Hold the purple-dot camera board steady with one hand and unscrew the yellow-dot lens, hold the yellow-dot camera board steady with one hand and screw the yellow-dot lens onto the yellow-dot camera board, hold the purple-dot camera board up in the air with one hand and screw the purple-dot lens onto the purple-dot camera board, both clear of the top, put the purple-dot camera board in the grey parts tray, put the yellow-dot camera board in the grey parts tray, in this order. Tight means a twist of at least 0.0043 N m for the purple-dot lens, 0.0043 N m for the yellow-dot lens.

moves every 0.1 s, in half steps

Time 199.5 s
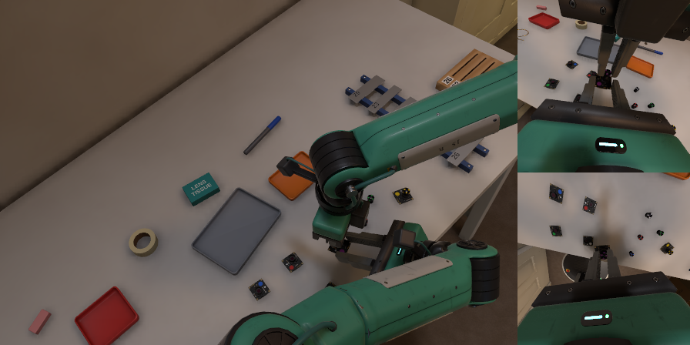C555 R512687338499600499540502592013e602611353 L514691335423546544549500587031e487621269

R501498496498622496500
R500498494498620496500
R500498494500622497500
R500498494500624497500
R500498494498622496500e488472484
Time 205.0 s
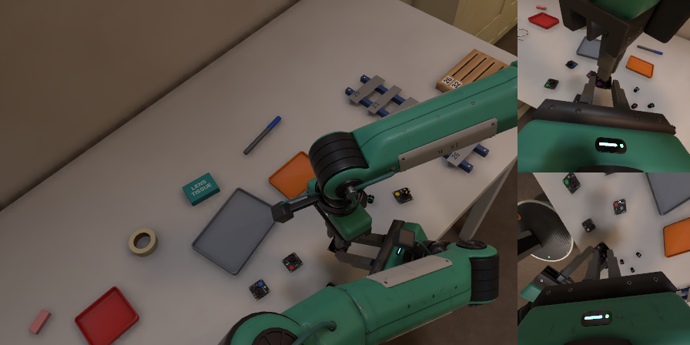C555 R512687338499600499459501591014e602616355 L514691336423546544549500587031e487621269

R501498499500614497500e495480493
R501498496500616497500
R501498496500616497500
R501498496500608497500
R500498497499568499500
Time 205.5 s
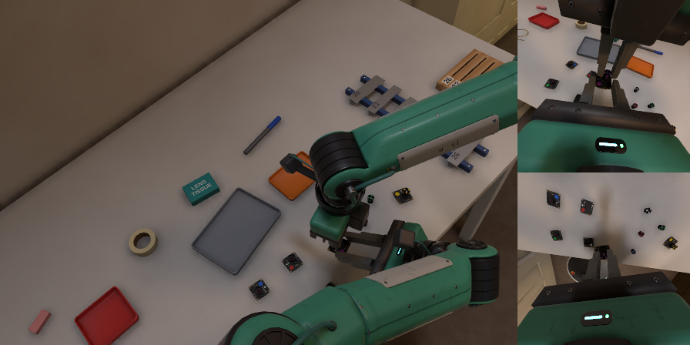C555 R512687338499600499554501584014e602611353 L514691335423546544549500587031e487621269

R500498494500518500504
R500498494500458500500e497506500
R500496497501410501500
R499496499500388503500
R501498499500386503500
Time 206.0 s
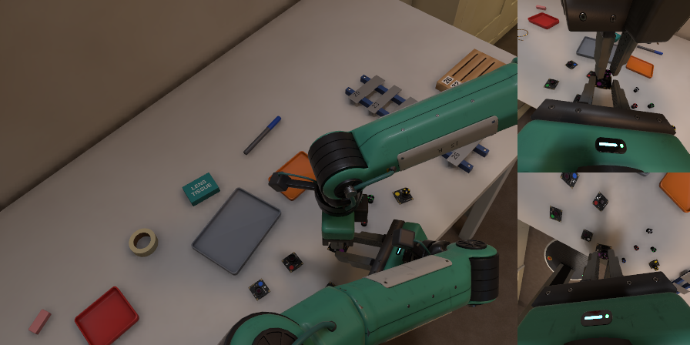C555 R512687338499600499509502600018e602613354 L513691336423546544549500587031e487621269

R501500499500384503500e500522506
R501498499502384504500
R500498497502384504500
R500500497501392501500
R500500497501432501500
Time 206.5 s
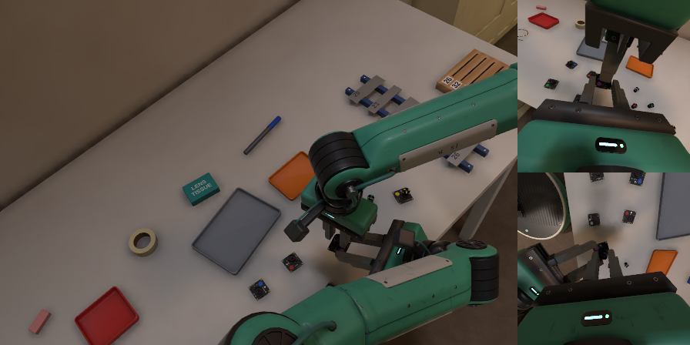C555 R512687338500600499415500553018e603618355 L514691336423546544549500587031e487621269

R500500497500482500497e496502499
R501496499500542500496
R500496497499588499500
R500498497500612497497e493484493
R500500497500616497500
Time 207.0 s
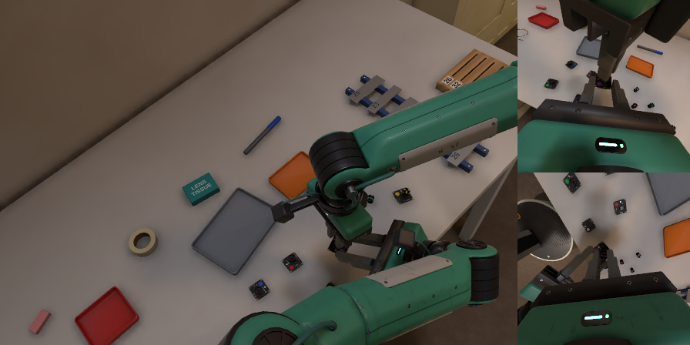C555 R512687338499600499459501591013e602616354 L514691336423546544549500587031e487621269

R500498497500616497500
R501498496498614496496
R501498496498616496509e491482492
R501498496499608499500
R501498496500568500500
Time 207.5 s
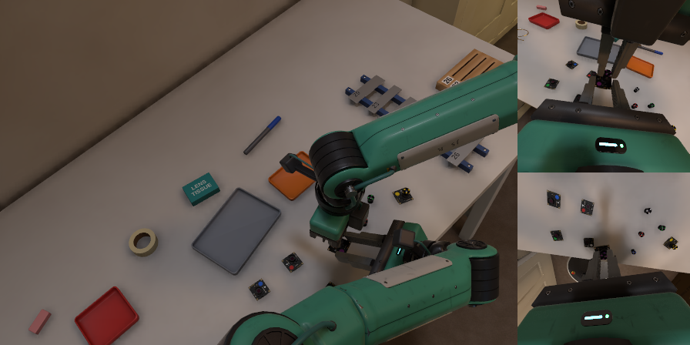C555 R512687338499600499554502584013e602611353 L514691335423546544549500587031e487621269

R501498496499526499500
hold
hold
hold
hold
R500498494501450501510
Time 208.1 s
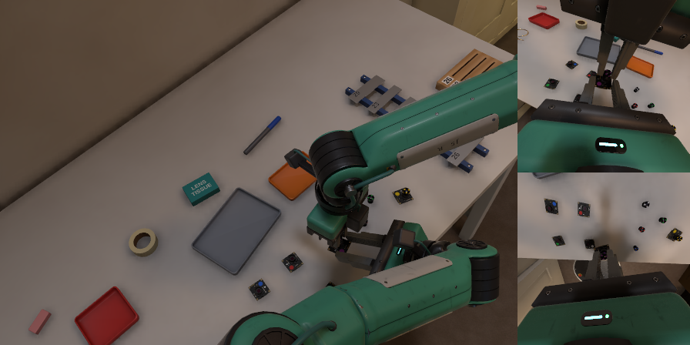C555 R512687338499600498559502581013e602610353 L514691335423546544549500587031e487621269

R500496494500400503504
R500496497500378503497e500522506
R501498499502378504500
R501498499502376504500
R501498499502378504497
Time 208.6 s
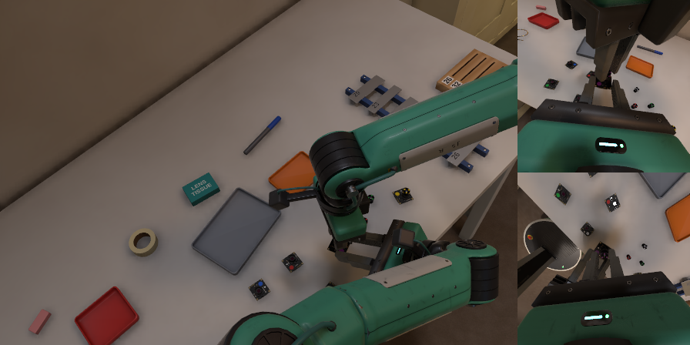C555 R512687338499600498462501593020e603615354 L513691336423546544549500587031e487621269

R500498497502378504500e499518504
R500498497501386501500
R500498497501426501500
R500500497500480500497
R500498497499544499496
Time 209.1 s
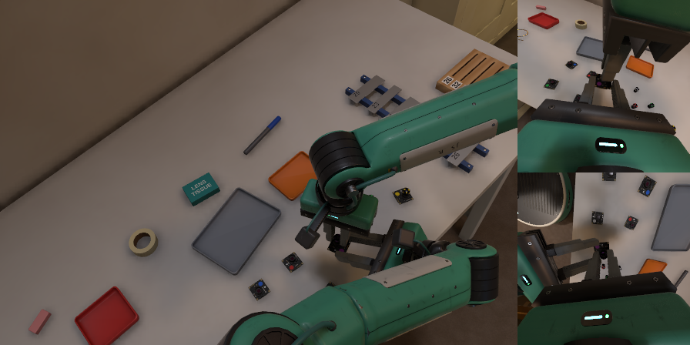C555 R512687338499600498409500542014e603619355 L513691336423546544549500587031e487621269

R500498497500594497500
R500498497500620497500e497482495
R500498497500622497500
R501498499498624496500
R500498497498622496500
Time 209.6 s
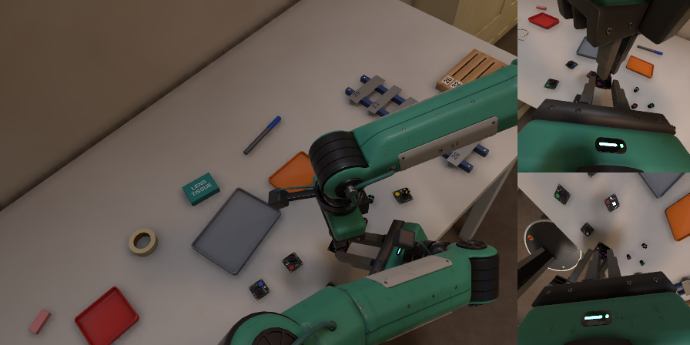C555 R512687338499600498485502599014e602615354 L514691335423546544549500587031e487621269

R500498497500622497500e494478492
R501498496500622497500
R501498496500622497500
R501498496498624496500
R501498496498622496500e489476488
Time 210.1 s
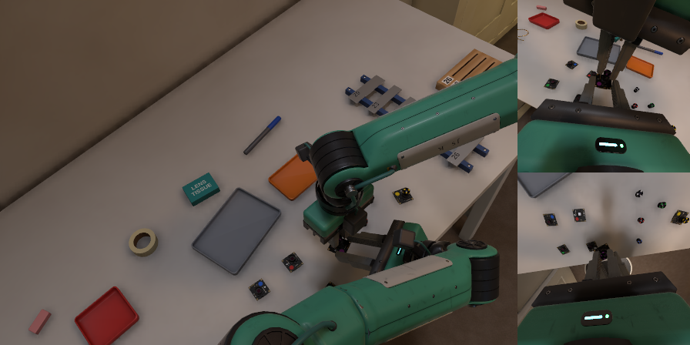C555 R512687338499600498582502557014e601609352 L513691335423546544549500587031e487621269

R501498496498624496500
R500498497500622497500
R500498497500622497500
R500498497500622497500
R500498497498616496500e486474482
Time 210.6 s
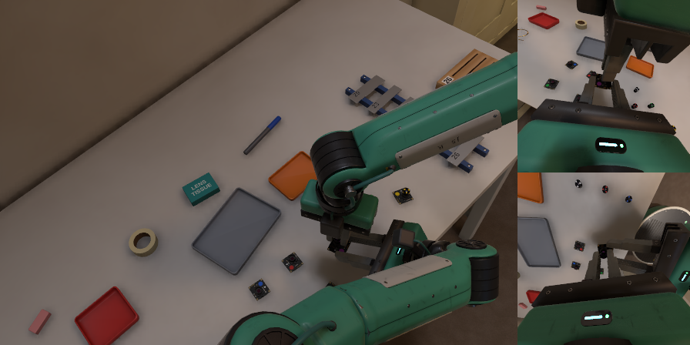C555 R512687338499600499587500452014e600601349 L513691336423546544549500587031e487621269

R500498497499574499500
R500498497500520500504
R500498497501454501500
R500498497501404501500
R501496499500382503500
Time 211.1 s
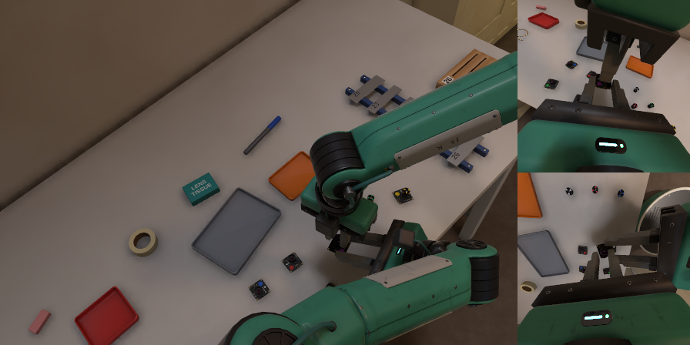C555 R512687338499600499582500443018e599601348 L514691336423546544549500587031e487621269

R501496499500378503500
R501496499502378504500e505528512
R500498497502376504500
R500498497502376504500
R500500497502378504500
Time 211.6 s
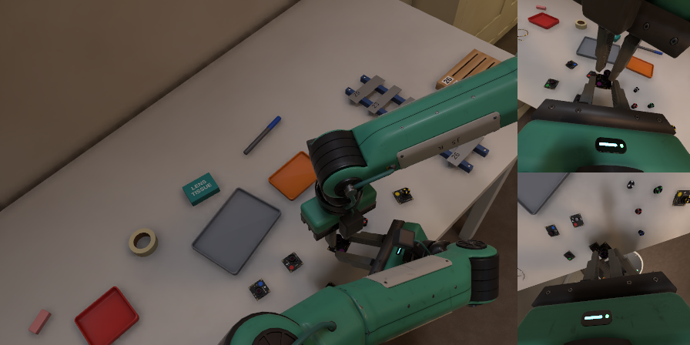C555 R512687338499600498581502558018e601609352 L513691336423546544549500587031e487621269

R501498499502378504500e501526508
R500498497502378504500
R500498497502378504500
R500500497502378504500e496522504
R501500499503378503500
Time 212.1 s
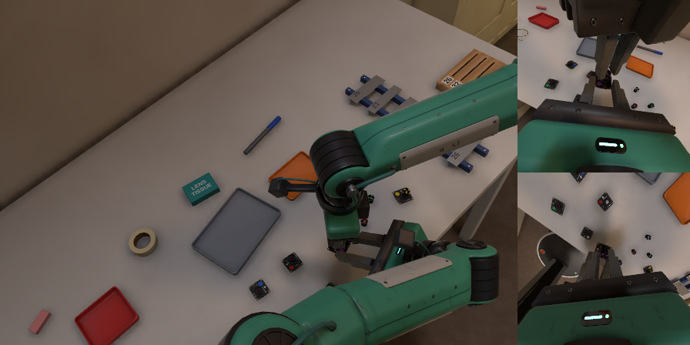C555 R512687338499600498484502599018e603615354 L513691336423546544549500587031e487621269

R500498497503376503500
R500500497500376503500
R500498497500386503500
R501500499501428501500
R500498497501478501497e494496498
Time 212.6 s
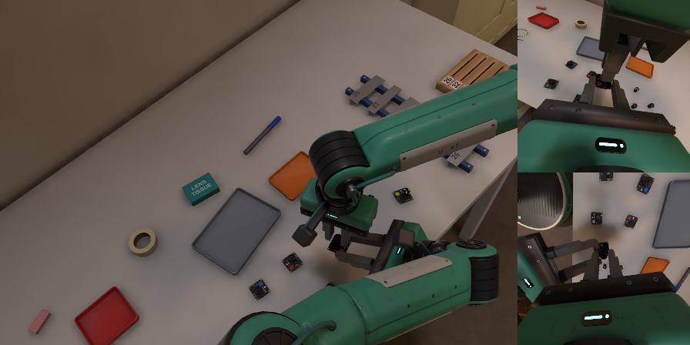C555 R512687338499600498409500542018e603620355 L513691336423546544549500587031e487621269

R500498497500544500496
R500496497500594497500
R500498497498618496497
R500498497498624496500
R500498497500622497500e495482493
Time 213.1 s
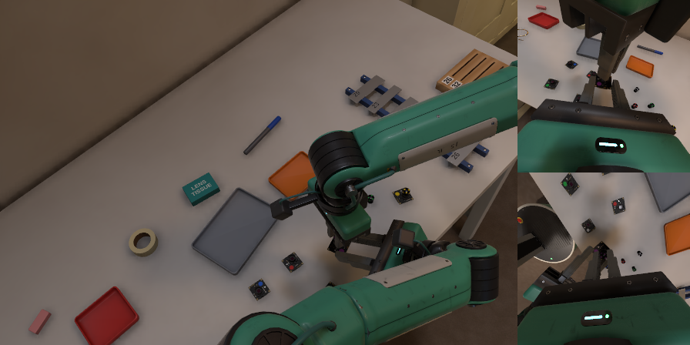C555 R512687338499600498464502593013e602616355 L513691336423546544549500587031e487621269

R501498496500622497496
R501498496500622497509
R501498496497622497500
R500498497497622497500e492478491
R501500496498622496500
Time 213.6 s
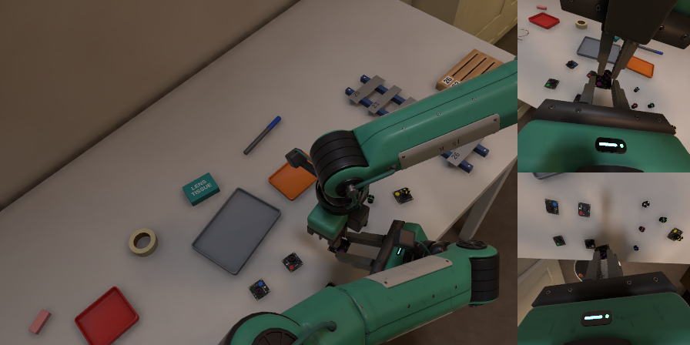C555 R512687338499600498568502574013e602610353 L514691335423546544549500587031e487621269

R500498494498622496500
R500498494498622496500
R500498497498622496500
R501500496498622496500
R500498494500624497500e488472484
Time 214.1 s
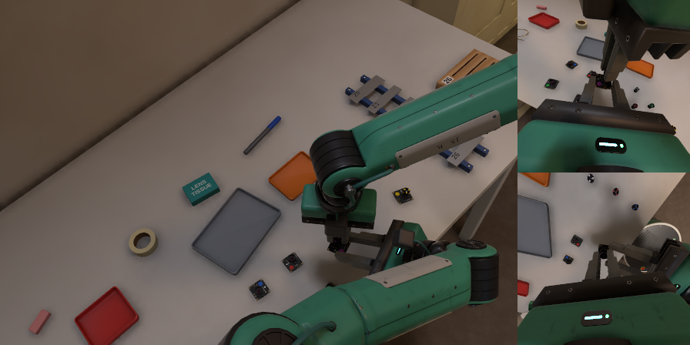C555 R512687338499600498596500472013e600604350 L513691336423546544549500587031e487621269

R500498494500616497500
R498498496499574499500
hold
hold
R500498497500500500500
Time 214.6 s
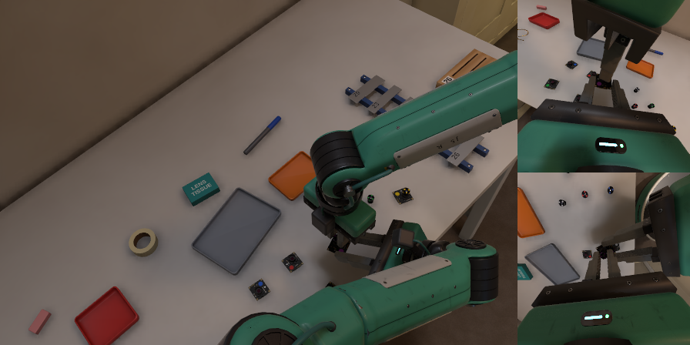C555 R512687338499600498567499426013e599599347 L513691336423546544549500587031e487621269

hold
hold
R500498494500450503510
R500498497500402503504
R500498497500382503500e504530514
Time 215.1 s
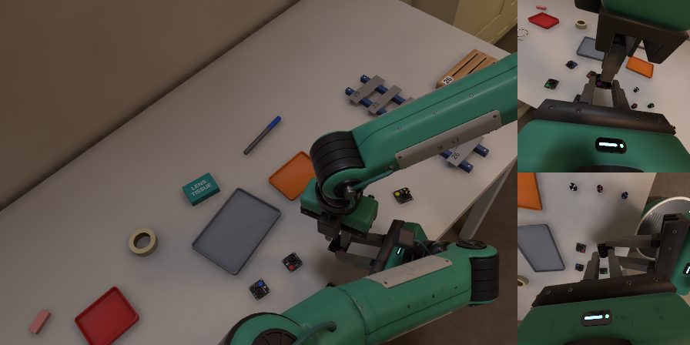C555 R512687338499600498592500462017e600602349 L514691336423546544549500587031e487621269

R501498499502382504500
R500496497502380504500
R501498499503380503500
R501498499503382503500
R500500497502380504500e501526508
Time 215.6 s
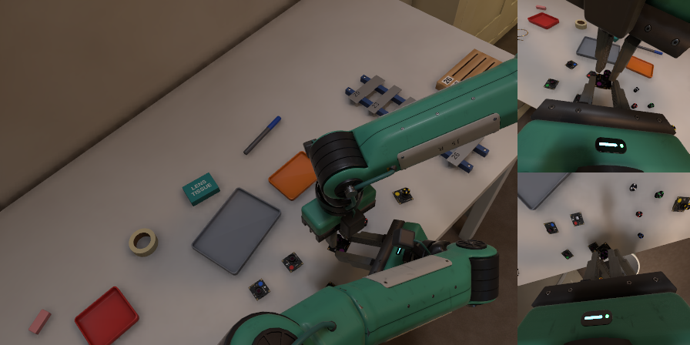C555 R512687338499600498578502563017e602609352 L513691336423546544549500587031e487621269

R500498497500380503500
R500498497500380503500
R500498497502382504500
R500500497502380504500e500520506
R501500499502380504500
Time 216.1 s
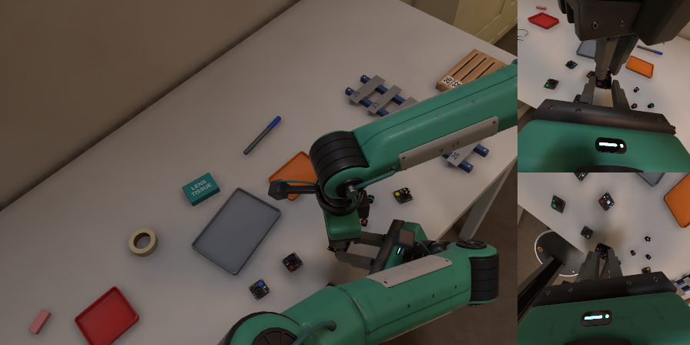C555 R512687338499600498491502600017e602615354 L513691336423546544549500587031e487621269

R500500497502380504500
R500502497502382504500
R500498497501388501500
R501498499501428501500e494510500
R500498497500480500497
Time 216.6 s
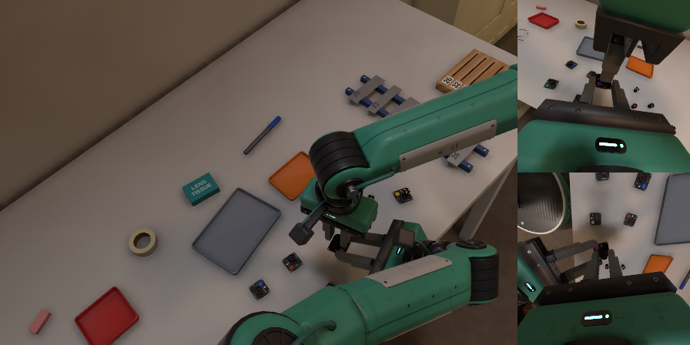C555 R512687338499600498413500550017e603619355 L513691336423546544549500587031e487621269

R500498497500540500496
R500498497500584497500
R500498497500604497497
R500498497500608497500e494486495
R500498497499608499500
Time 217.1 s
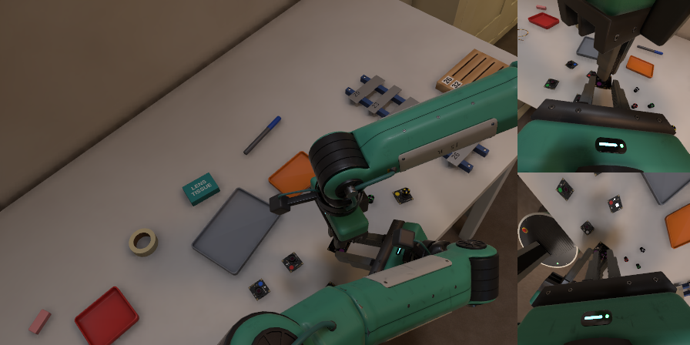C555 R512688338499600499474501597013e602616355 L513691336423546544549500587031e487621269

R500498497499608499496e495480493
R501498496498608496509
R501498496498600496500
R501498496499564499500
R500498497500518500510
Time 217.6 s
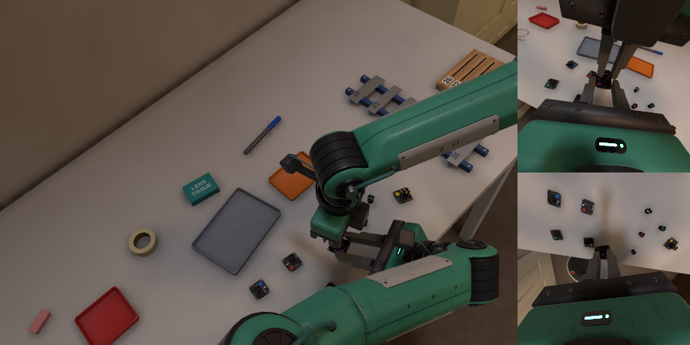C555 R512687338499600498548502587022e602612353 L514691335423546544549500587031e487621269

R501498496500462500504
R500496497501416501497
R500498497502394504500
R500498497502392504500e499518504
R501498499501392501497
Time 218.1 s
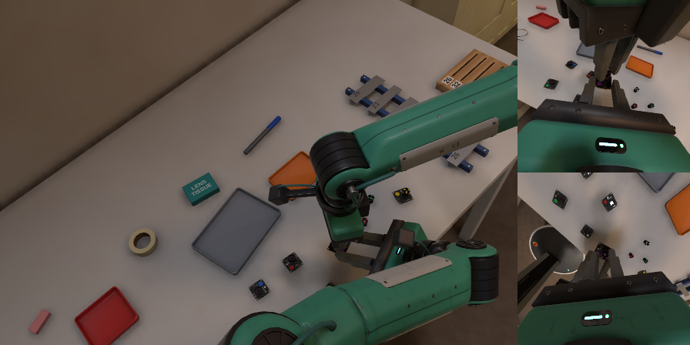C555 R512687338499600498473501596020e603615354 L513691336423546544549500587031e487621269

R501498499501392501500
R500500497500392503500
R500498497502398504500e500514503
R500498497500434503500
R500498497500482500497
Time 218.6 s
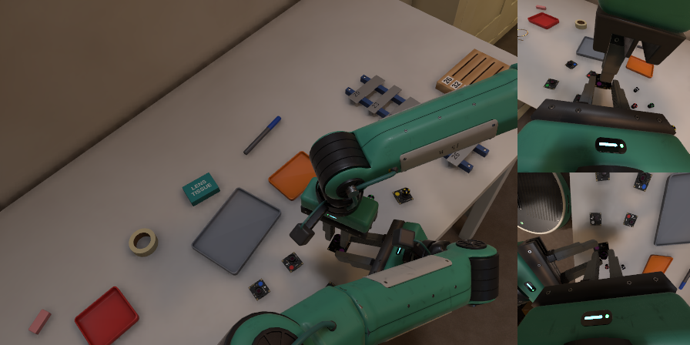C555 R512687338499600498413500550014e603619355 L514691336423546544549500587031e487621269

R500498497499540499496
R500498497500584497500
R501498499500604497500
R500498497500608497500
R501498499500608497500e493482493
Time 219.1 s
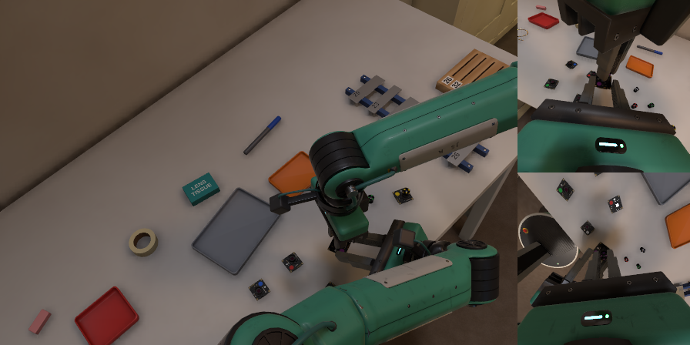C555 R512688338499600498474501596014e603617355 L514691336423546544549500587031e487621269

R500498497500608497497
R501498496500610497509
R501498496498600496500
R501498496499564499500
R500498497500518500510
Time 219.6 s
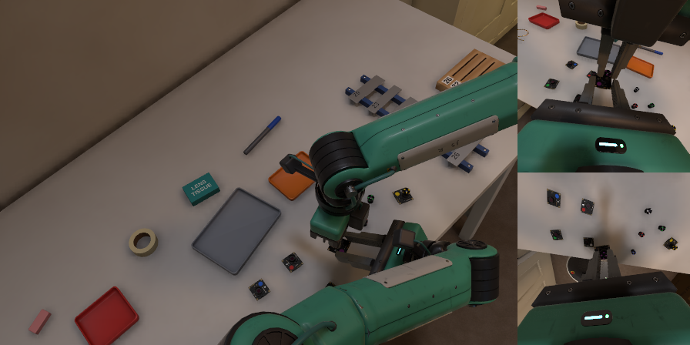C555 R512687338499600498549502587023e602612353 L513691336423546544549500587031e487621269

R500498497500460500504
R500498497500416503497e497514503
R500498497500396503500
R501496499502392504500
R501498499502392504497
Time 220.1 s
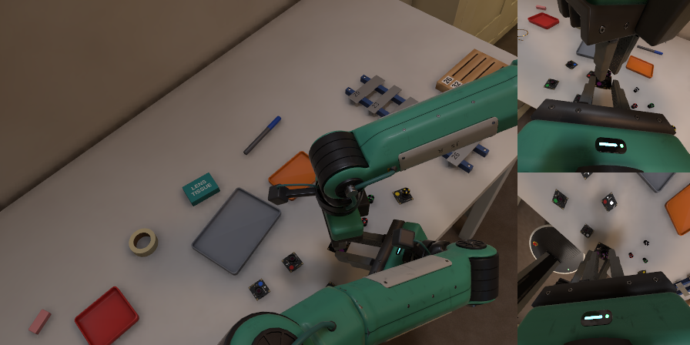C555 R512687338499600498473501596020e602615354 L513691336423546544549500587031e487621269

R500500497502392504500
R500500497501392501500e496516502
R500498497501398501500
R500498497501436501500
R500498497501482501497
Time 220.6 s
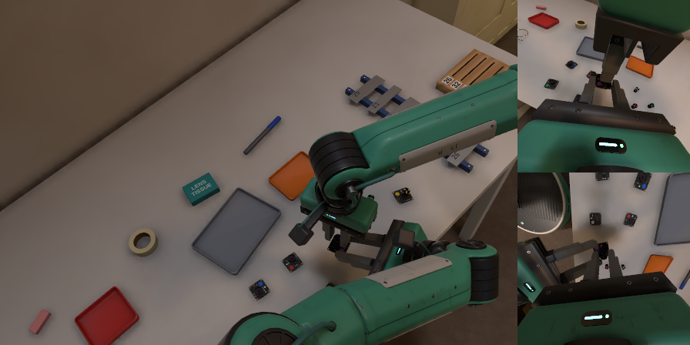C555 R512688338499600498414500551018e603619355 L513691336423546544549500587031e487621269

R500498497500540500496
R500498497499584499500
R500498497498606496497e494486495
R500498497498608496500
R500498497500608497496
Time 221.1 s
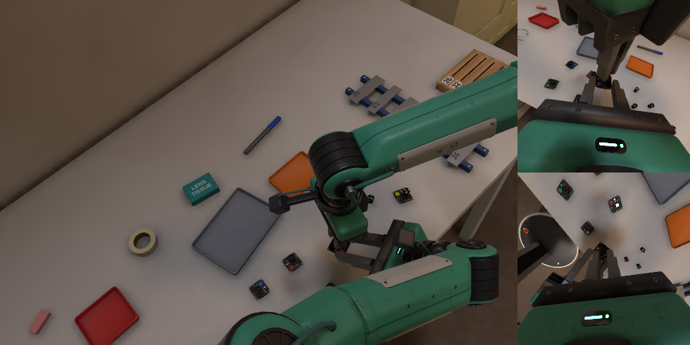C555 R512688338499600498474502596013e602616355 L513691335423546544549500587031e487621269

R503498497500608497509
R503498497500608497500e495480493
R501498496497602497500
R501498496499566499500
hold
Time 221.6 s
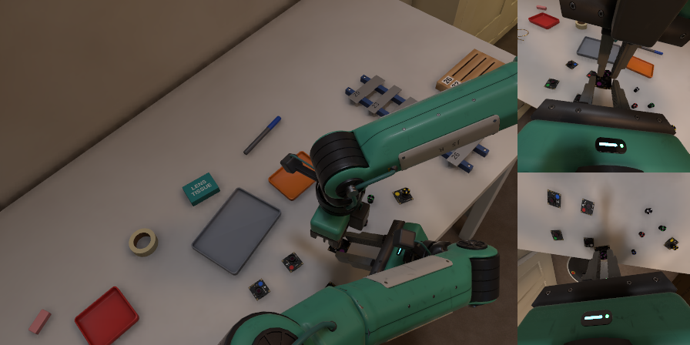C555 R512688338498600498549502587013e602612353 L514691335423546544549500587031e487621269

hold
hold
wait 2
R501498496500460500510
R501498496501420501504
R500498497501400501497
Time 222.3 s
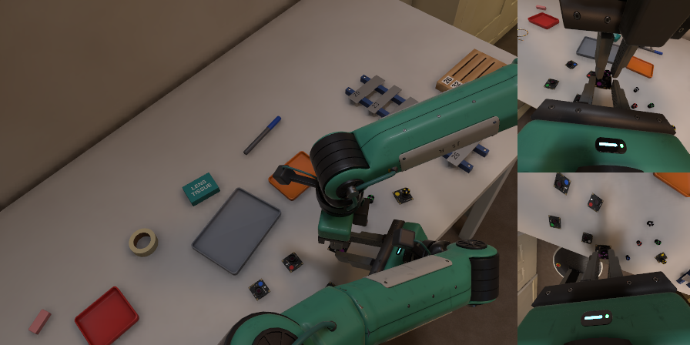C555 R512688338499600498524502597018e602614354 L514691336423546544549500587031e487621269

R500498497500398503500e497516503
R501500499500400503500
R501500499502408504497
R500498497501440501500
R500496497500484500500
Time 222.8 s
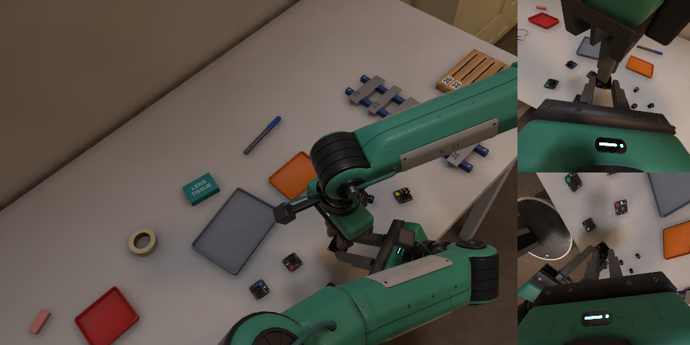C555 R512688338499600498446501584017e603617355 L514691336423546544549500587031e487621269

R500498497499536499497
R501500499500578497500
R501498496500596497497
R501498496500600497500e493482493
R501498496500600497500
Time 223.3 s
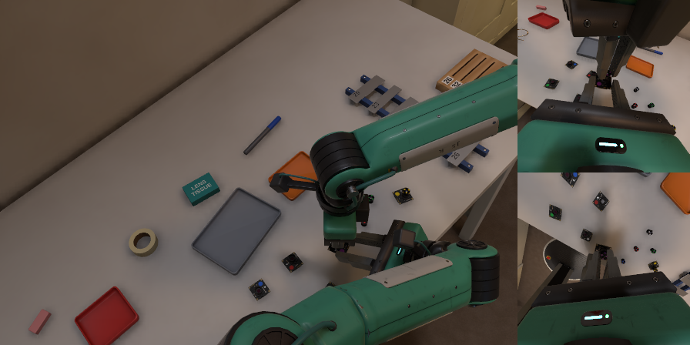C555 R512688338499600498507502600014e603615354 L514691335423546544549500587031e487621269

R500498497500594497496
R500498497499560499509
R500498497500516500510
R501498496500462500504
R500498497500422503497
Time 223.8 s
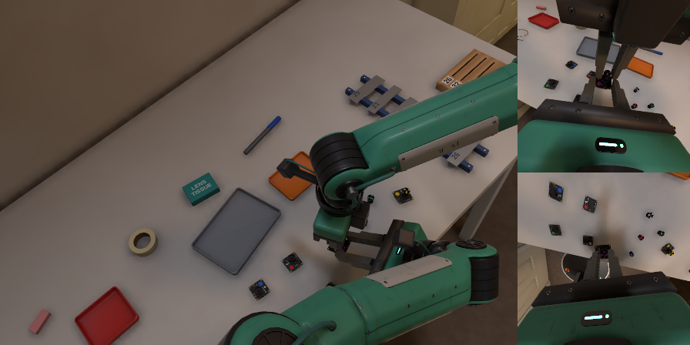C555 R512688338499600498532502595017e602613354 L513691336423546544549500587031e487621269

R500498497500402503500e499518504
R501498499502404504500
R500498497501438501497
R501498499500474500500
R500498497500486500497
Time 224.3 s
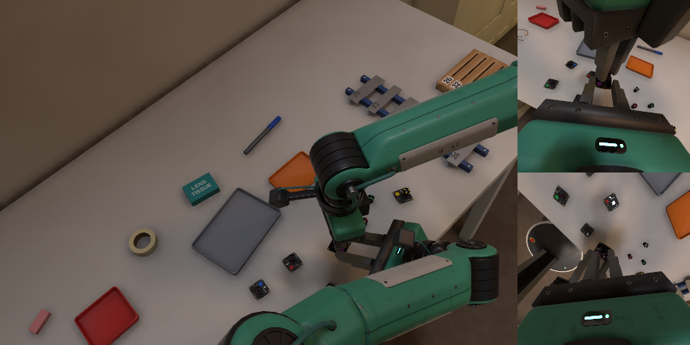C555 R512688338499600498477502597017e603616355 L514691336423546544549500587031e487621269

R500498497501484501500
R500498497500488500497
hold
hold
hold
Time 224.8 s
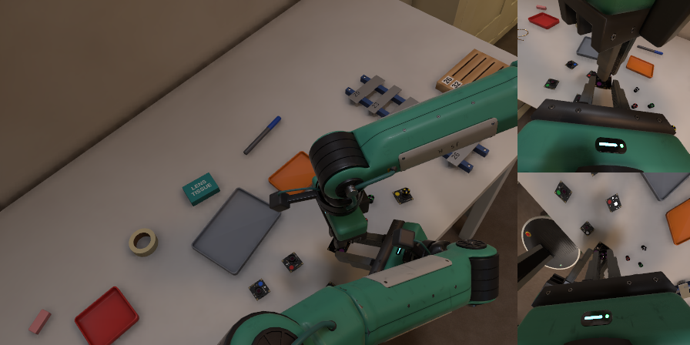C555 R512688338499600498469502595013e603616355 L513691336423546544549500587031e487621269

R501498496500546500500
R501498496500592497500
R501498496498614496496e491482492
R500498497498608496509
R498498496499570499500
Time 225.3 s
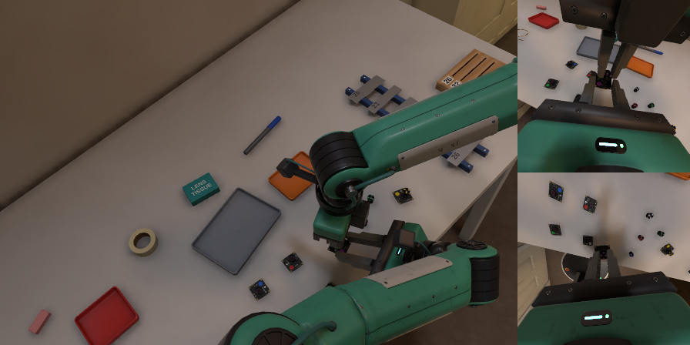C555 R512688338499600498539502592014e602613354 L514691335423546544549500587031e487621269

R498498496500528500500
R501498496
hold
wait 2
R501500496500500500510
R501500496500500500504
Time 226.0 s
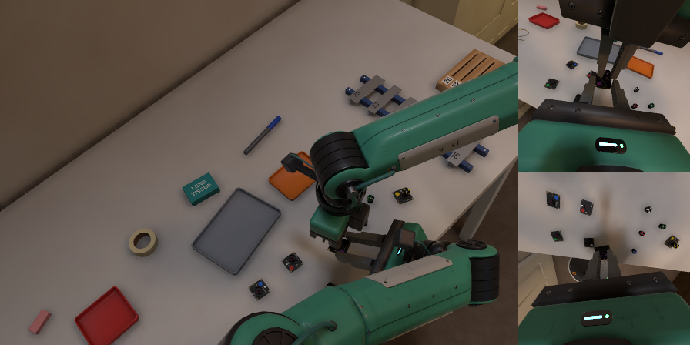C555 R512688338499600498550502586017e602612353 L514691335423546544549500587031e487621269

hold
R500498497
R500494497
R500490497
R501482499
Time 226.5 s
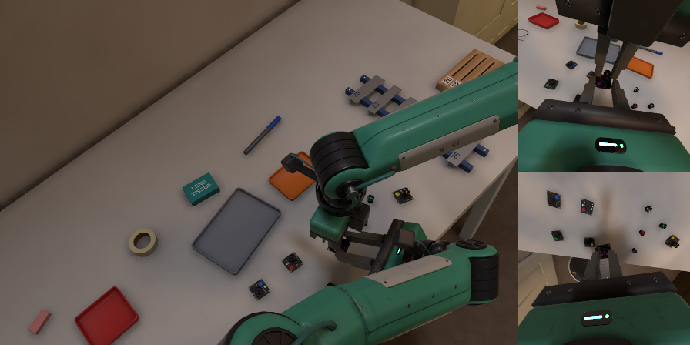C555 R512687338499600498550502587018e602612353 L513691336423546544549500587031e487621269

R501474499
R501472499
R500476497
R506478505503504500500
R518478519506510502500
